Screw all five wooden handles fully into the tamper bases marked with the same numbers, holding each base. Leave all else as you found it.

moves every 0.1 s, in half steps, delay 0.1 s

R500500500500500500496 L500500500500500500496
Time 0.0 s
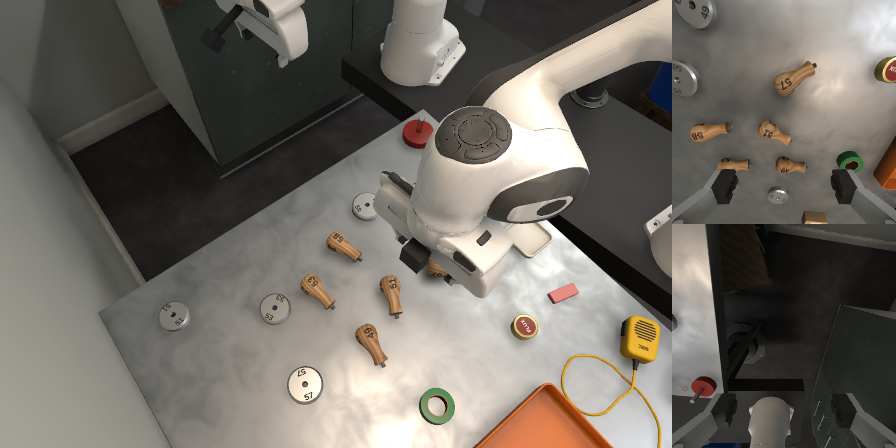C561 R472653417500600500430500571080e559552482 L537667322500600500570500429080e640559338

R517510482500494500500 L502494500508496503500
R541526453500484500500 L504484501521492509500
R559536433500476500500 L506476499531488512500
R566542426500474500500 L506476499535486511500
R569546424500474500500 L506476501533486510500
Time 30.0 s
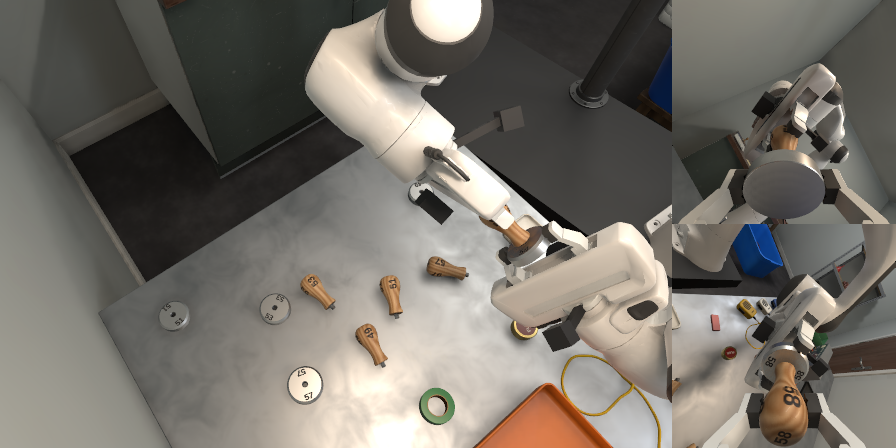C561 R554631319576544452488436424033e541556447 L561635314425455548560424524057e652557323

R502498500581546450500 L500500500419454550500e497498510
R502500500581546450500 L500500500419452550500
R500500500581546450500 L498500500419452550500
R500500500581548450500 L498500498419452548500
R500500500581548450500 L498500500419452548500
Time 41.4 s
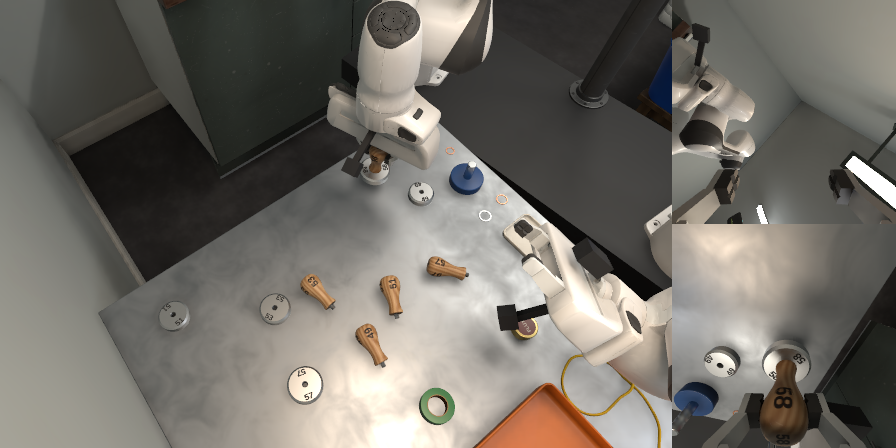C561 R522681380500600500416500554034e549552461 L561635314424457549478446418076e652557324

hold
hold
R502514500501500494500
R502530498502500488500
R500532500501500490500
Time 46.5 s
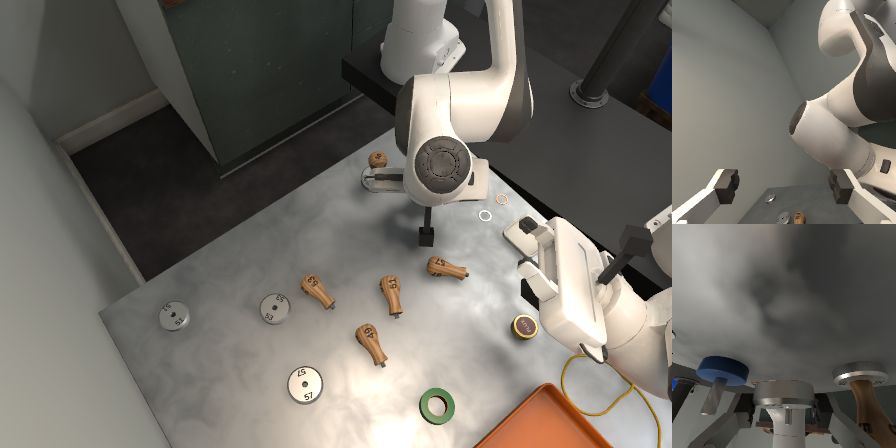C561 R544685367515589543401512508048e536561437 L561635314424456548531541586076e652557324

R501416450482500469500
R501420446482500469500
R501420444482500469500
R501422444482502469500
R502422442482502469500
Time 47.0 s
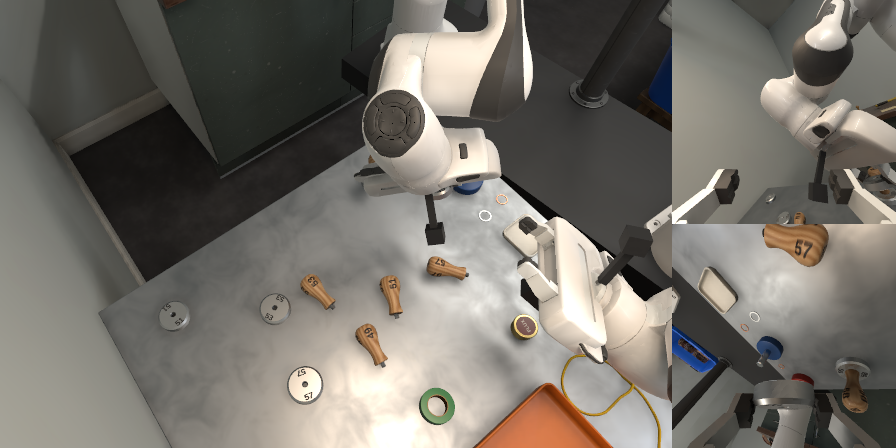C561 R545663352540588527409541504048e536558442 L561635314424456548531541586076e652557324

R502422440482500469500
R502422440482500469500
R508426439482502469500
R513428435482502469500
R519436430482500469500
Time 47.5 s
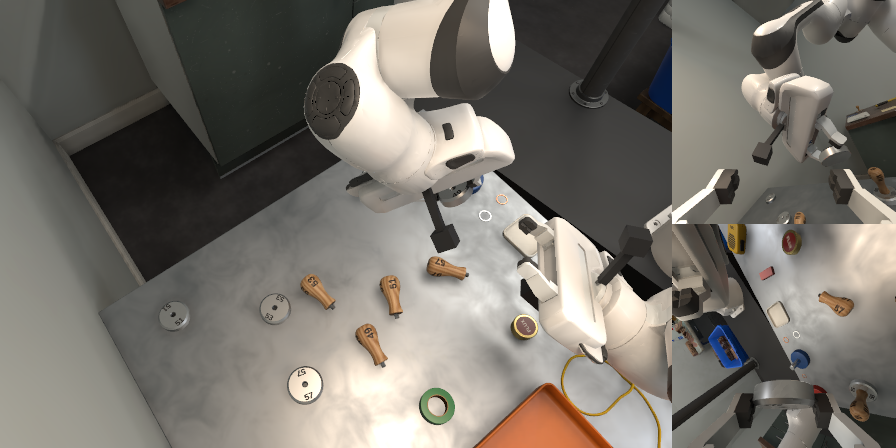C561 R546642336563576512424564495048e531560440 L561635314424456548531541586076e652557324

R527444431480500469500
R541468433482500469500
R550488440485502474500
R535500464492502485500
R511500489
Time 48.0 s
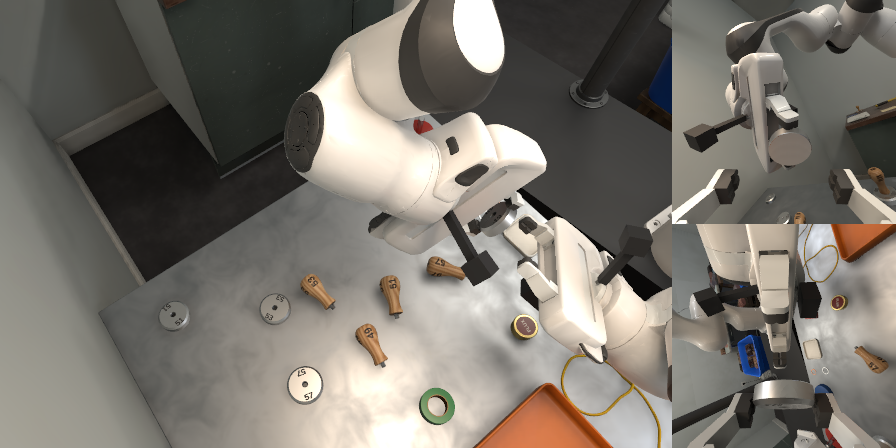C561 R555633319580560503441579484048e526566432 L561635314424456548531541586076e652557324

R500498500
L500500500
R504500499
R515510490
R529518482
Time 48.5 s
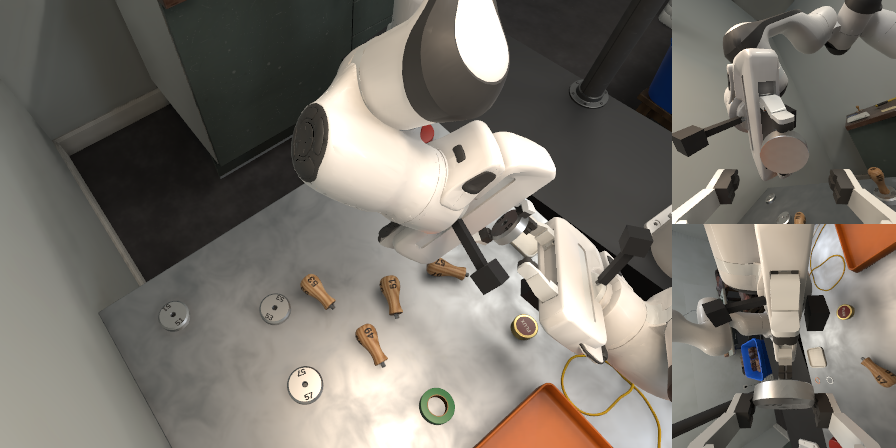C561 R557633318581559501442580483048e526566431 L561635314424456548531541586076e652557324

R531518482
R524512485
R511506491
hold
hold
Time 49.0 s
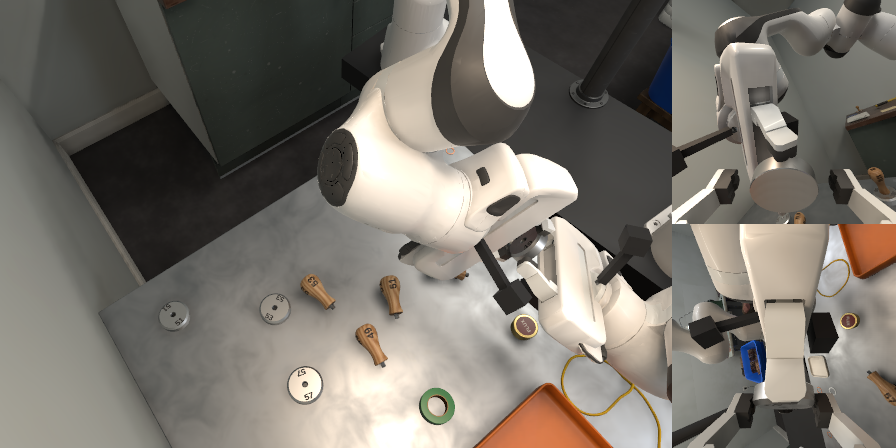C561 R563637314581559501442580483048e526569427 L561635314424456548531541586076e652557324

L500500500500500500460
L500500500500500500460
L500500500500500500460
R500500500 L500500500500500500460
L500500500500500500460
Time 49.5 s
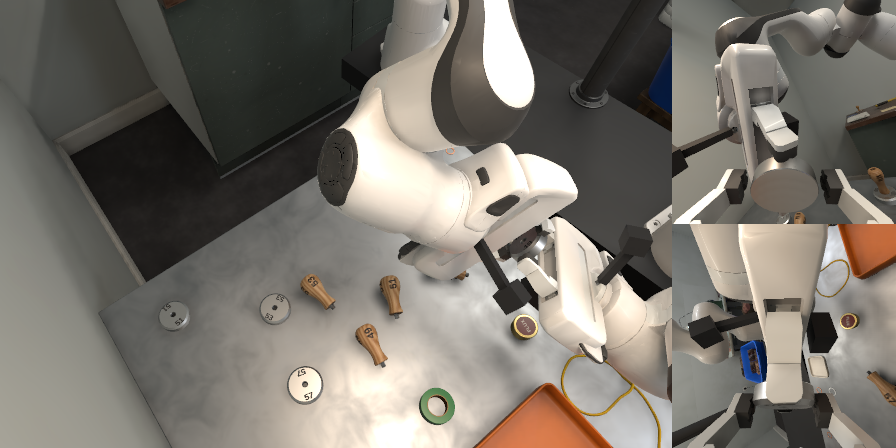C561 R563637314581559501442580483048e526569427 L561635314424456548531541586048e652557324

L500500500500500500490
R502500500500500500522 L500500500500500500490
L500500500500500500490
hold
hold
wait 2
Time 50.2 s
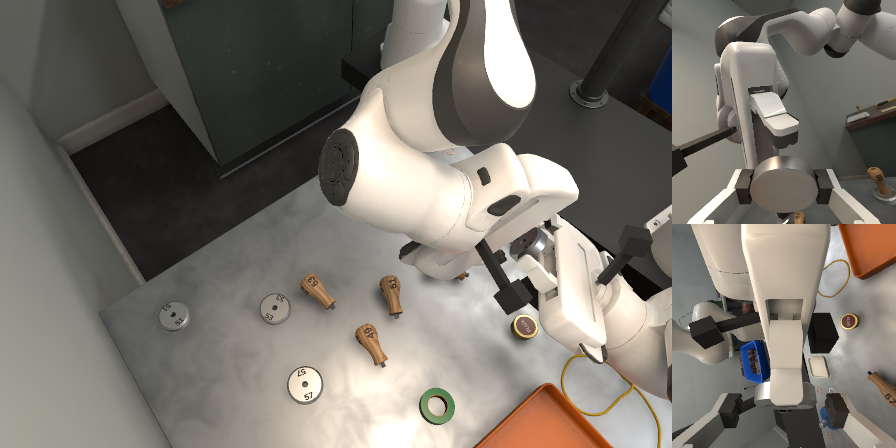C561 R563637314581559501442580483070e526569427 L561636314424456548531541586048e652557323

R494500503
R470494514498498502500
R441490522497498508500
R421504518494496517500
R418526507490492527500 L500498500506504497500
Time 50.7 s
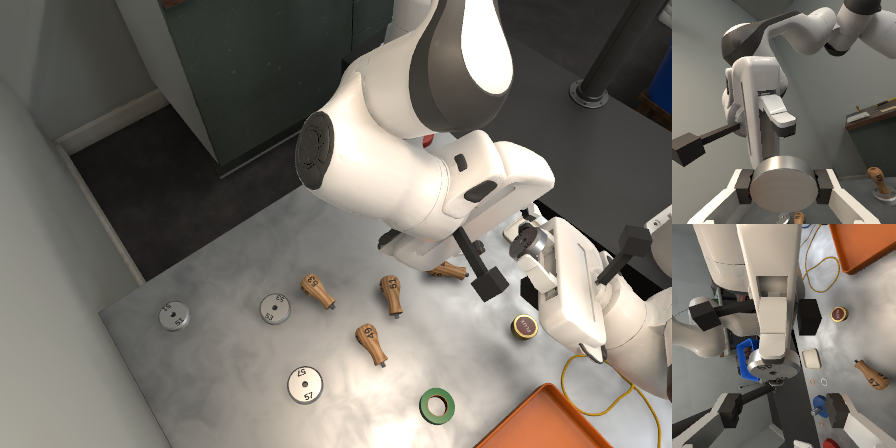C561 R552636317577564501438575480070e526567431 L561636314424456548531541586048e652557323

R424548496490492531500 L500500500535520478500
R431560485488492533500 L500500500564538458500
R441570476488492533500 L500500498577544450500
R445576471490492533484 L500498500579546450500
R450578469490492533500 L500498502581546450500
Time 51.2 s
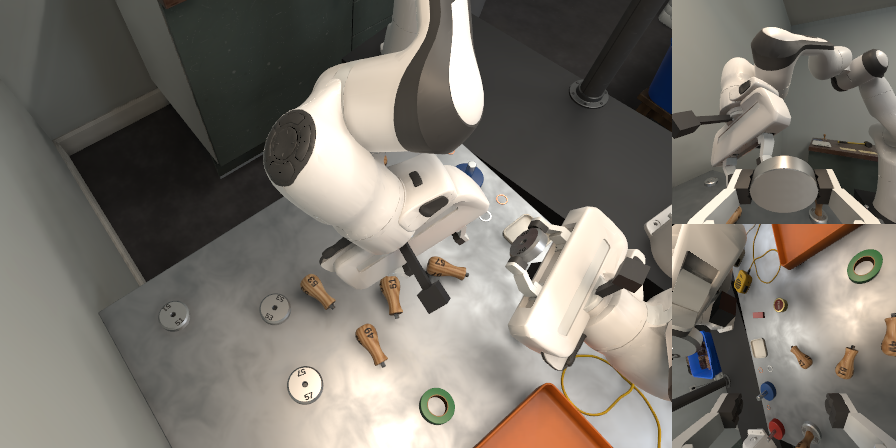C561 R533653313555584498421551467070e524571427 L561635314424456549562474574048e652557323

R452578467488492533500 L498500500579544450500
R456578470487492535500 L500500500579544450500
R456580470487494535500 L500500500579546450500
R461584473488492533500 L500500500579546450500
R463584475488492533500 L500498500575542453500
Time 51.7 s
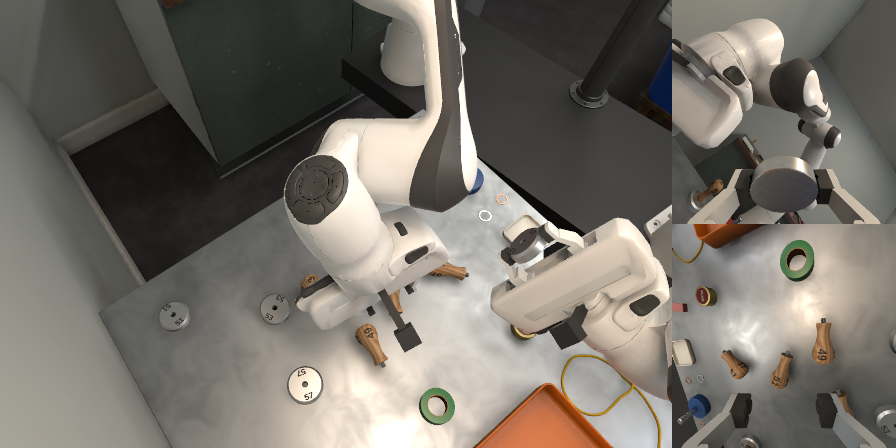C561 R522672306531595492413525458054e523577420 L561636314424456549553415507048e652557323

R472580480488494531500 L500498500546524472500
R482572485488494527500
R491550493491496519500 L500500500500500500500
R497524496495498509500
R498506498
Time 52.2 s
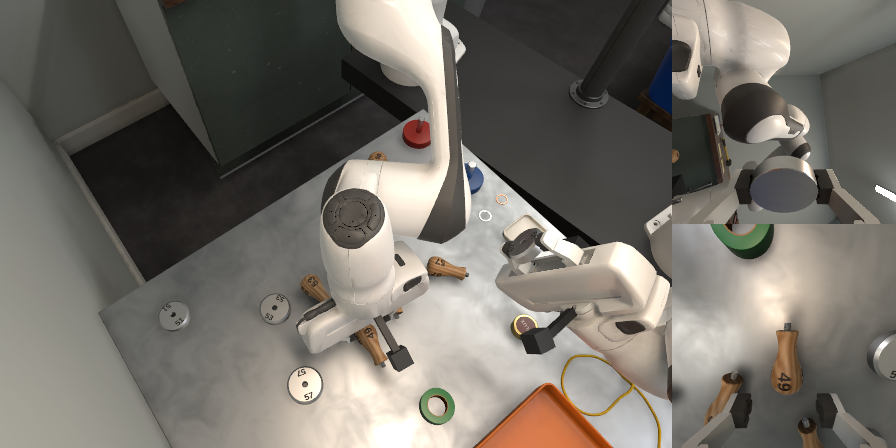C561 R516689302509598485413501451054e525584413 L561636314424456548536410475048e653557323

R498504500500500502500
R500502500
hold
R500504500
R500524498500502500500
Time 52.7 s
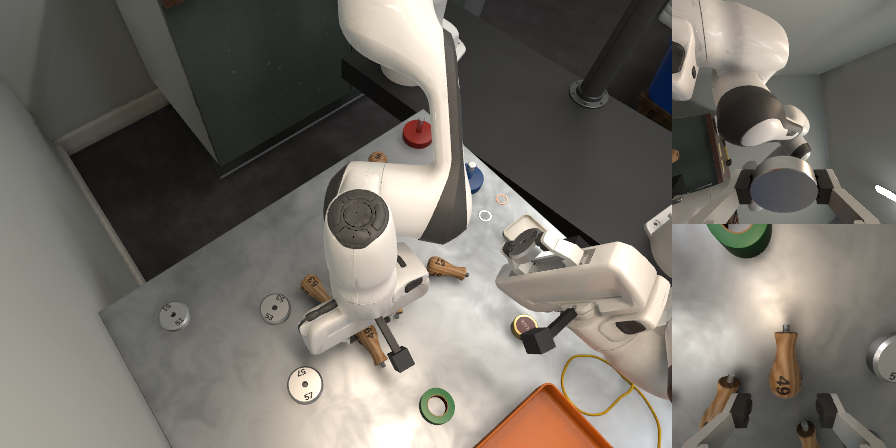C561 R516690302508598485413500451054e525584413 L561636314424456548536410475048e653557323

R501546494
R501546496500502500500
R500530498500502500460
R500514498498502500460
R500508498500500500460
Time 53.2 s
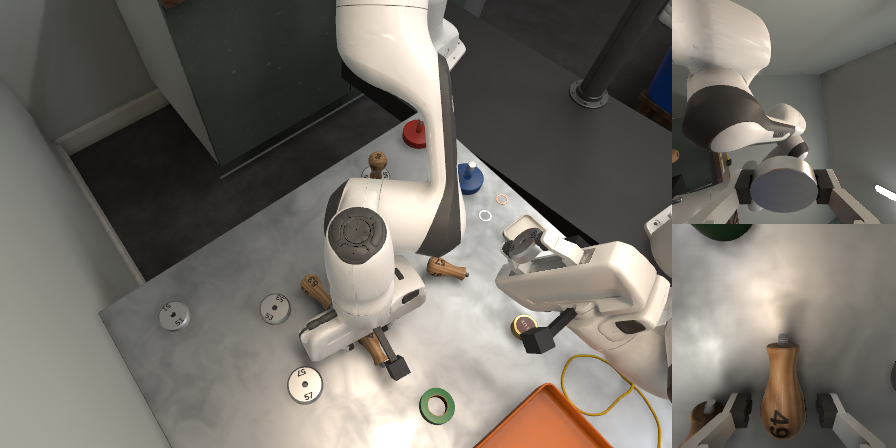C561 R516699301508598485412500453054e525589409 L561636314424456548536410475048e653557323

hold
R500500500500500500500
R500500502500500500464
R500500500
hold
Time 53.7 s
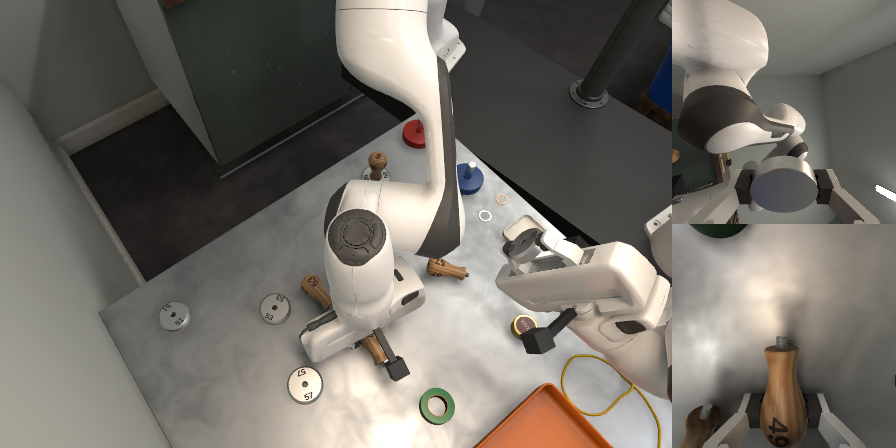C561 R516699301508599485412500453033e525590409 L561636314424456548536410475048e653557323

hold
hold
R503468506499496504500
R508432513499492510500
R514408518496484516500
R517410526497478520500
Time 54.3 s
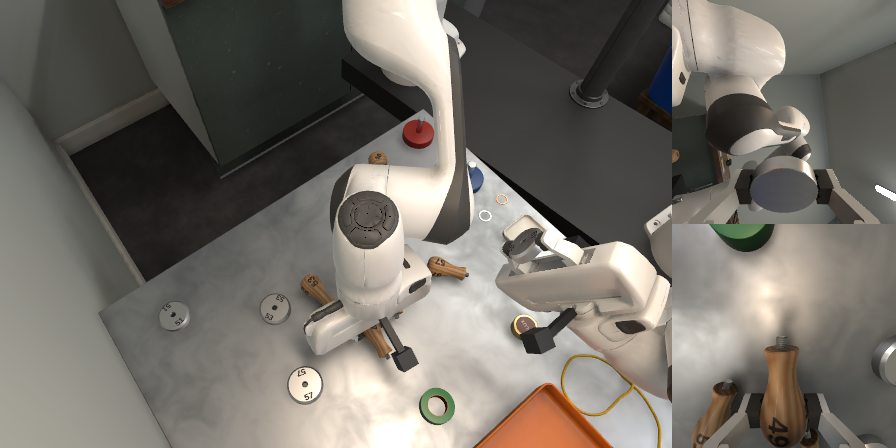C561 R517687303503599483416493447033e528581414 L561636314424456548536410475048e653557323

R518408533499478522500
R524406533499478522500
R526410536497478522500
R523410537497478522500
R525410538499478520500
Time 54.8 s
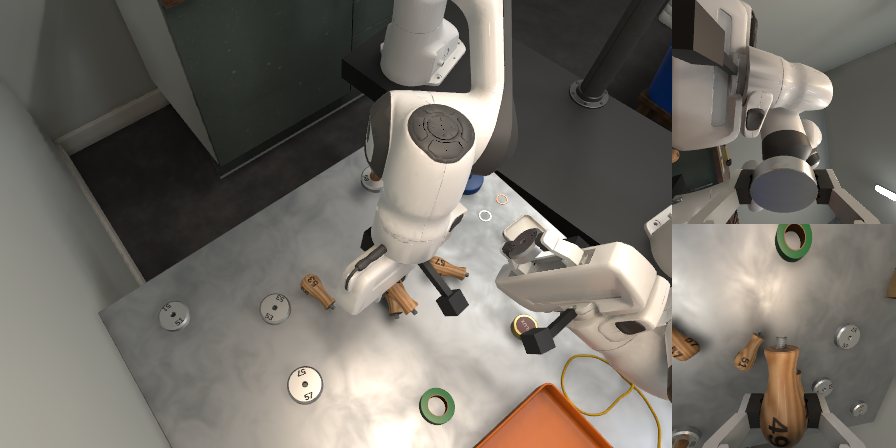C561 R523663313486597479432475431033e537564430 L561636314424456548536410475048e653557323

R526410536499478520500
R527412536497476522500
R531410536497476522500
R538412535499478522500
R540416530497478522500
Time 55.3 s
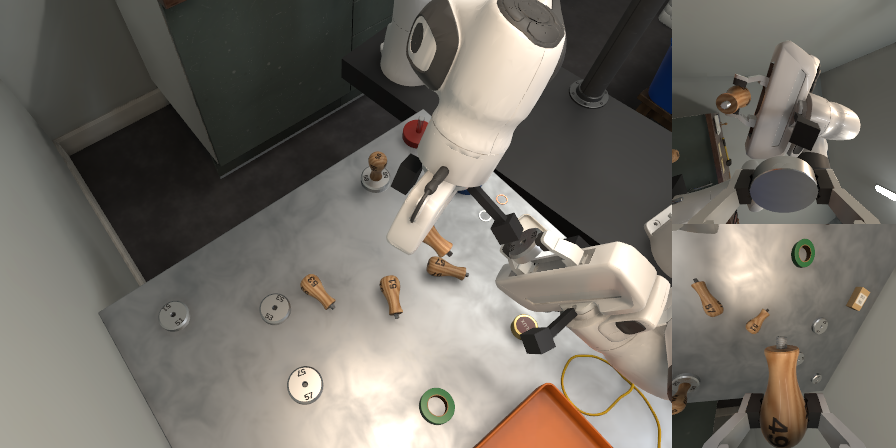C561 R532638323472592472455461419033e546554449 L561636314424456548536410475048e653557323

R550436515497480520500
R554458503498482518500
R539480497500490512500
R516490498499496504500
R504498499500498500500
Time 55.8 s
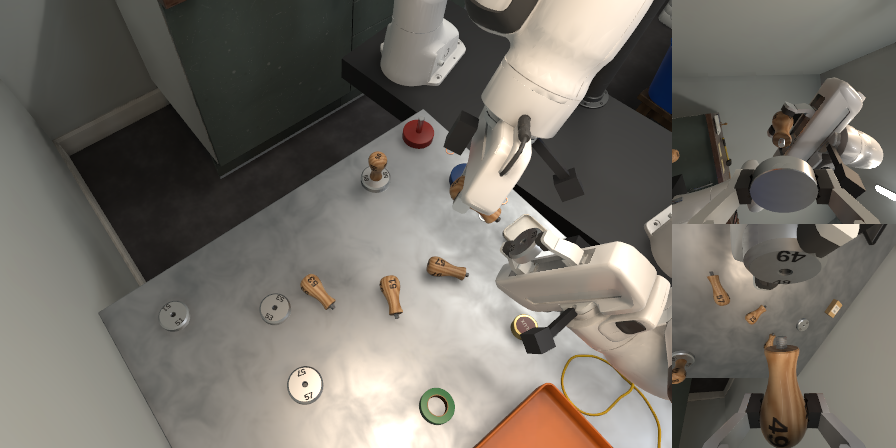C561 R542628325464587466471455415033e550553456 L561636314424456548536410475048e653557323

R502500500
hold
hold
R516508488
R531516478
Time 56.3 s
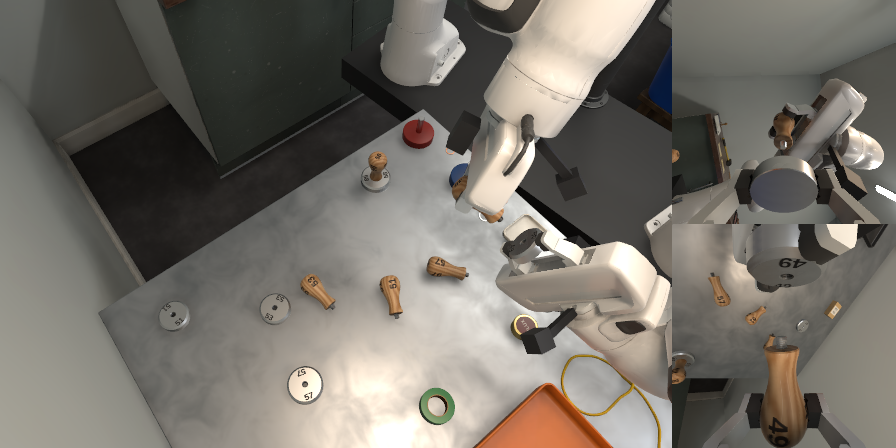C561 R543628324465587466472455415033e550553455 L561635314424456548536410475048e653557323

R533520478
R524514485
R515508490
R511506493
R507504495
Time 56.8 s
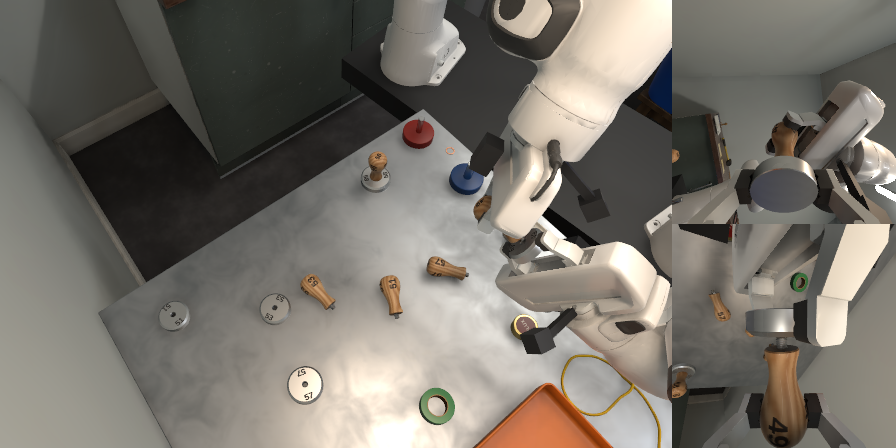C561 R550632320465587466472455415034e549554449 L561636314424456548536410475048e653557323

R506502497 L500498500494498503500
L500498502465480522500
R504500499 L497498504434462542500
L497498504421454550500
L498498502418454552500
